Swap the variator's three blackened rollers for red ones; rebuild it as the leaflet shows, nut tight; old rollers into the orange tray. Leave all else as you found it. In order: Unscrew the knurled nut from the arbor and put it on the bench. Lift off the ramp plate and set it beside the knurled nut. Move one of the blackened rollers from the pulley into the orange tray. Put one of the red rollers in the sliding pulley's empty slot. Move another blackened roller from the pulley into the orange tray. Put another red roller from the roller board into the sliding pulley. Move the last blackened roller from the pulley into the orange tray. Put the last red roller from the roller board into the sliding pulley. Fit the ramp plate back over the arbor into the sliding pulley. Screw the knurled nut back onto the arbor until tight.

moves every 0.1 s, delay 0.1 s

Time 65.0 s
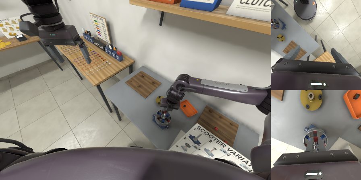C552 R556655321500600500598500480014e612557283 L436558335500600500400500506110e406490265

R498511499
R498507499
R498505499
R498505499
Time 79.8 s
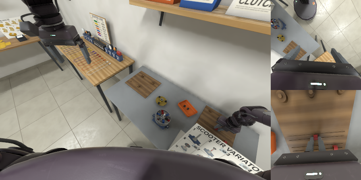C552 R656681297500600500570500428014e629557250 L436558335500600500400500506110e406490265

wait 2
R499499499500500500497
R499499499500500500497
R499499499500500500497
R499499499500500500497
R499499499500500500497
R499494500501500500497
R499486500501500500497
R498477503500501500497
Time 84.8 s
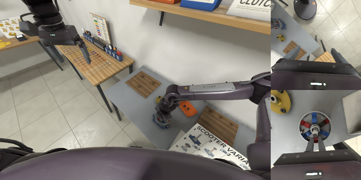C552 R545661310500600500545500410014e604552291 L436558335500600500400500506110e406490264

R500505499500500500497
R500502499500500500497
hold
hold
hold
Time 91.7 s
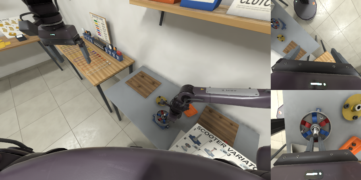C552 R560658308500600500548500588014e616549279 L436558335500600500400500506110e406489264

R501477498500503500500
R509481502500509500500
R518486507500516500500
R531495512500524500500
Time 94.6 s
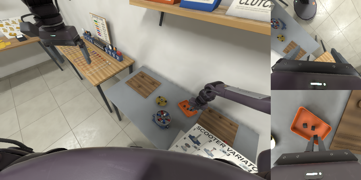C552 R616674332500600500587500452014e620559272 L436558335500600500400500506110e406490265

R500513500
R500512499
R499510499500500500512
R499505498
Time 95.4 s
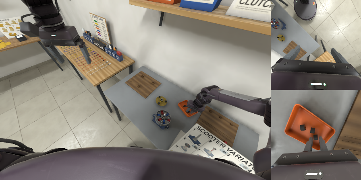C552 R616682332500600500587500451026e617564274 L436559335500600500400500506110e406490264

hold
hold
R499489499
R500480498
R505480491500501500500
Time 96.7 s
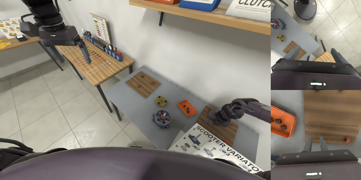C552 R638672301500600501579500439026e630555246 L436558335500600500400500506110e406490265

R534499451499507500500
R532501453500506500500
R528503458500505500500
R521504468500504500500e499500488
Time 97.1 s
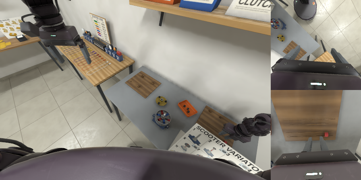C552 R653673280500600500573500432026e631552231 L436559335500600500400500506110e406490265

R514505480500503500500e500502495
R506503491e500501500
R501500496e500500502
Re500500502
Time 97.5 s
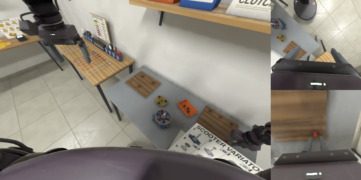C552 R659674273500600500571501429026e631551227 L436558335500600500400500506110e406490265

hold
R499500500
R500507501500501499500
R500514502
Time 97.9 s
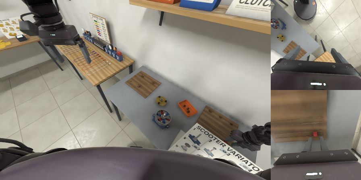C552 R659675273500600500571500429026e631551227 L436558335500600500400500506110e406490265

R499515502
R499511500
R499506499
hold
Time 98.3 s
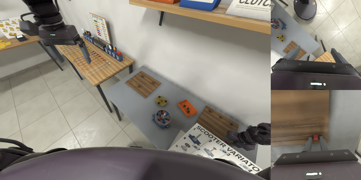C552 R659681274500600500570500429026e631553232 L436558335500600500400500506110e406490265

hold
R499498498500500500485
hold
R499499500
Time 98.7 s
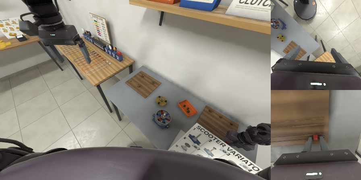C552 R659681274500600500570500429026e631553233 L436558335500600500400500506110e406490265

hold
hold
hold
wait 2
R498492500
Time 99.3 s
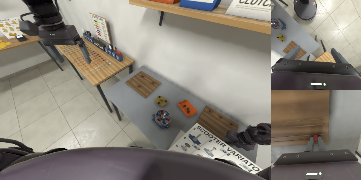C552 R659681274500600500570500429014e631553233 L436558335500600500400500506110e406490265

R495485504500499500500
R487482513500497500500
R477482521500494500500
R470480530500490500500
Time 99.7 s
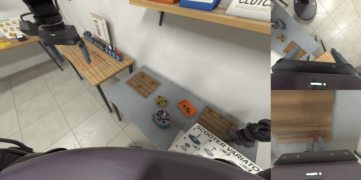C552 R655675278500600500572500431014e631552230 L436558335500600500400500506110e406490265

R465478536500487500500
R463477539500484500500
R463478539500482500500
R462478538500480500500
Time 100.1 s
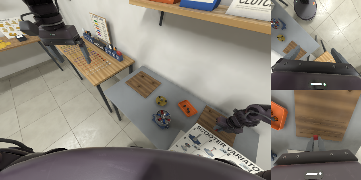C552 R640666294500600500586500449014e631552233 L436558335500600500400500506110e406490265

R460479537500478500500
R458480536500477500500e497500533
R457481534499476500500e494498536
R455481531500475500500e493497536
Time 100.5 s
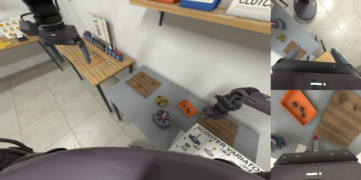C552 R623657311500600500598500480014e631553244 L436558335500600500400500506110e406490265

R451483528500474500500
R448485523500473500500
R445487516500472500500
R444490506500471500500
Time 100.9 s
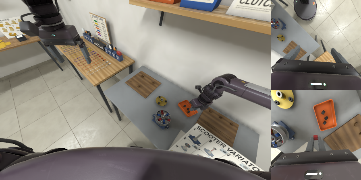C552 R598650323501600500596499527014e626552261 L436558335500600500400500506110e406490265

R443493497500470500500
R444497487500469501500e489498522
R446500478500468501500e488497521
R453502473500470500500e490500517
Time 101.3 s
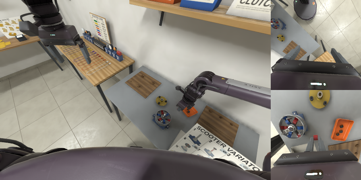C552 R576648320500600500577500564014e623551268 L436558335500600500400500506110e406489264

R460504471499473500500
R471504476499479500500
R482502484500486501500
R491501491500493501500
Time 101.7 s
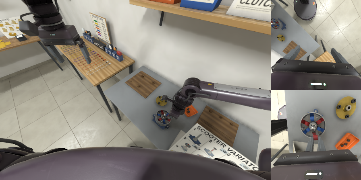C552 R561650310501600500548500587014e619552275 L436558335500600500400500506110e407490265

hold
hold
hold
hold
R500508499
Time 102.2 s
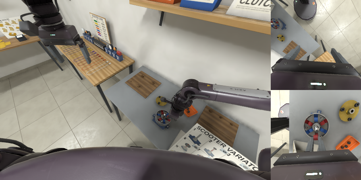C552 R559650308500600500545500589014e618552275 L436558335500600500400500506110e406490265

R500516499
R500518499
R501514499
R501510500
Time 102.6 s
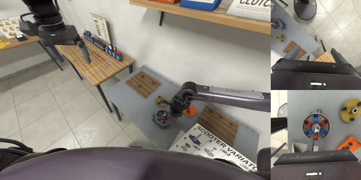C552 R559656308500600500545500589014e618555277 L436558335500600500400500506110e406490265

R501507500
R501506500
R501505501
R501505501
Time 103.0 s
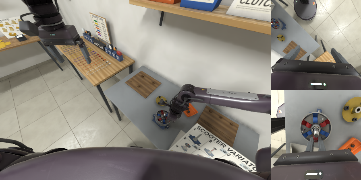C552 R560660309500600500545500589014e617556277 L436558335500600500400500506110e406490265

R500506500
R500506499
R500506499
hold
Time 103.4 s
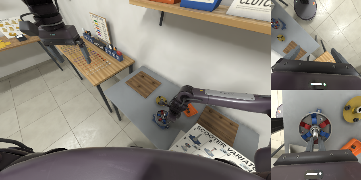C552 R560662309500600500545500589014e617557277 L436558335500600500400500506110e406490265

hold
hold
R500500499500501500510
R500500499500501500505
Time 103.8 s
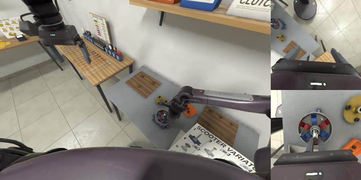C552 R560663309500600500545500589014e616558278 L436558335500600500400500506110e406490265

hold
hold
hold
hold
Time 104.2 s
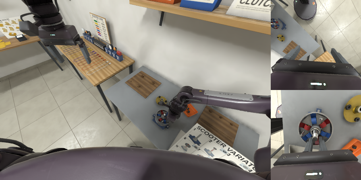C552 R560663309500600500546500589019e616558278 L436558335500600500400500506110e406490265

R500497498
R499492497
R498486497
R498481497
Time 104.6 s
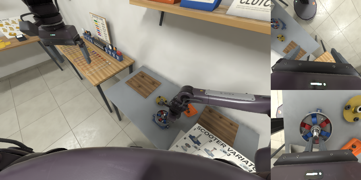C552 R560660309500600500546500589019e617557277 L436558335500600500400500506110e406489264

R498478496
R497475497
R498476499
R498478500
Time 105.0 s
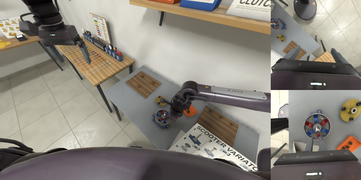C552 R559651308500600500546500589019e618554276 L436558335500600500400500506110e406490265

R498485499
R499493500
hold
hold
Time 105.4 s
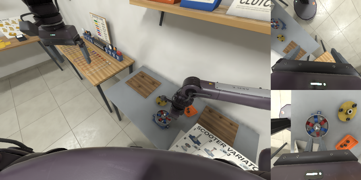C552 R558646308500600500546500589019e619551275 L436558335500600500400500506110e406490265

hold
hold
hold
R500500498
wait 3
R500494505500499500500e497493505
R501490513501498500520e495492506
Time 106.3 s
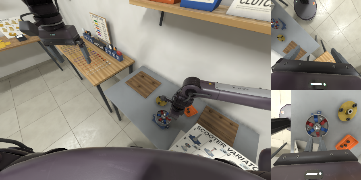C552 R559646308500600500546500589019e619552275 L436558335500600500400500506110e406490265

R501496524501497500500
R502505533500496500500
R502513541500495500500
R503519544500495500500
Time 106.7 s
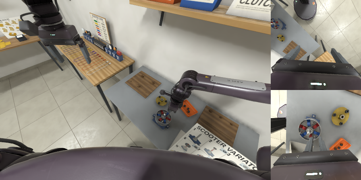C552 R559646321500600500541500591022e616550280 L436558335500600500400500506110e406489265

R503522543500495500500
R503523543501495499500
R502525542501495500500
R502526540501495500500
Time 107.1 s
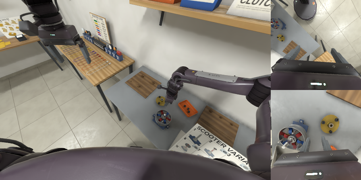C552 R561658343500600500533500594039e603555292 L436558335500600500400500506110e406489264

R503527537501495500500
R502525533501495500500
R502521524501496500500
R501515514
